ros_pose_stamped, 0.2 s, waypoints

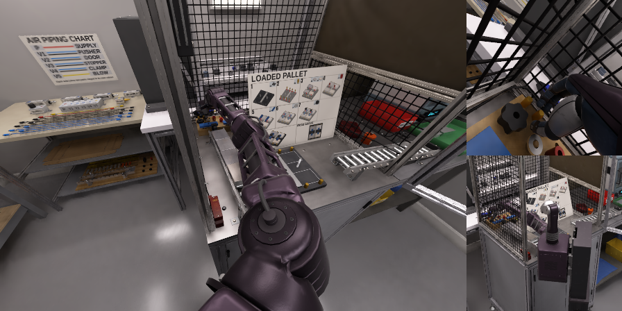R 577 -621 53, 22 -11 -97, 86 -45 24, 20, tips 13 23 104, 20 56 105, 5 56 105, -9 34 55, -18 33 50. Base. Head -60 43. Camera 92 -76 448, 36 -63 -68, -87 -50 0
pose: {position: {x: 0.5770, y: -0.6214, z: 0.0531}, orientation: {x: 0.850, y: 0.512, z: 0.063, w: 0.105}}
gripper: {position: 0.0201}
thumb: {thumb_x: 0.0128, thumb_y: 0.0229, thumb_z: 0.1044}
index: {index_x: 0.0199, index_y: 0.0557, index_z: 0.1049}
middle: {middle_x: 0.0053, middle_y: 0.0556, middle_z: 0.1050}
ring: {ring_x: -0.0087, ring_y: 0.0342, ring_z: 0.0553}
little: {little_x: -0.0181, little_y: 0.0328, little_z: 0.0501}
base: {forward: 0.0000, left: 0.0000, turn_left: 0.000}
head: {pan: -1.050, tilt: 0.751}

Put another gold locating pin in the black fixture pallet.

pose: {position: {x: 0.5770, y: -0.6214, z: 0.0532}, orientation: {x: 0.850, y: 0.512, z: 0.063, w: 0.105}}
gripper: {position: 0.0128}
thumb: {thumb_x: 0.0128, thumb_y: 0.0269, thumb_z: 0.1044}
index: {index_x: 0.0199, index_y: 0.0517, index_z: 0.1049}
middle: {middle_x: 0.0053, middle_y: 0.0516, middle_z: 0.1050}
ring: {ring_x: -0.0088, ring_y: 0.0335, ring_z: 0.0551}
little: {little_x: -0.0174, little_y: 0.0333, little_z: 0.0500}
